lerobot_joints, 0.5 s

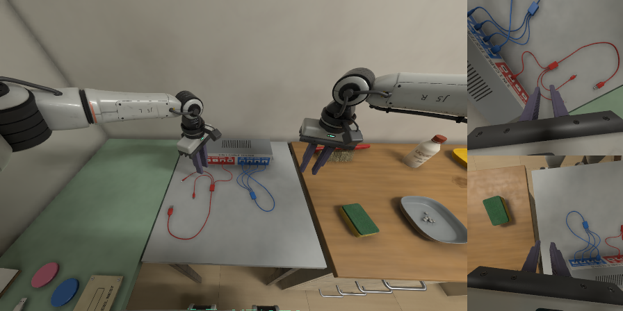R joints 108 46 -112 100 -79 80 -115, 472 -236 139, 0 0 -100, 26 97 0, 25. L joints 96 22 -111 77 -80 73 -61, 536 126 64, 0 0 -100, -92 40 0, 25. Torso joints 357. Base. Head 1 46. Camera 151 1 527, 70 1 -72, 1 -100 0
{"right_j1.pos": 108.3, "right_j2.pos": 46.2, "right_j3.pos": -111.6, "right_j4.pos": 99.8, "right_j5.pos": -78.5, "right_j6.pos": 80.0, "right_j7.pos": -114.9, "right_grip.pos": 20, "left_j1.pos": 96.2, "left_j2.pos": 22.3, "left_j3.pos": -111.0, "left_j4.pos": 77.1, "left_j5.pos": -80.0, "left_j6.pos": 73.4, "left_j7.pos": -61.5, "left_grip.pos": 20, "t1.pos": 356.8, "forward.pos": 0.0, "left.pos": 0.0, "turn_left.pos": 0.0, "pan.pos": 0.7, "tilt.pos": 45.8}

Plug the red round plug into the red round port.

{"right_j1.pos": 108.3, "right_j2.pos": 46.2, "right_j3.pos": -111.6, "right_j4.pos": 99.8, "right_j5.pos": -78.6, "right_j6.pos": 79.9, "right_j7.pos": -114.9, "right_grip.pos": 20, "left_j1.pos": 97.8, "left_j2.pos": 29.5, "left_j3.pos": -114.6, "left_j4.pos": 81.3, "left_j5.pos": -79.7, "left_j6.pos": 70.8, "left_j7.pos": -9.7, "left_grip.pos": 20, "t1.pos": 357.9, "forward.pos": 0.2, "left.pos": 0.0, "turn_left.pos": 0.0, "pan.pos": 0.7, "tilt.pos": 45.8}
